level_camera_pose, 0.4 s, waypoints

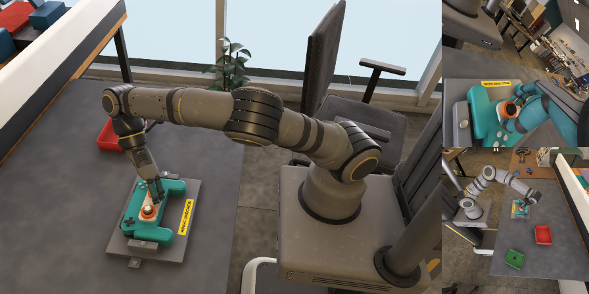R -150 618 489, 0 100 0, 44 0 -90, 38, tips 14 15 105, 21 65 106, 6 66 105. Base. Camera 1560, 1 70 72, 100 -1 0
R463654372500600500544500410038t500500500i500500500m500500500 B500500500

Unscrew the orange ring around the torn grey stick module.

R463652372500600500544500410039t498498500i499501500m500499500
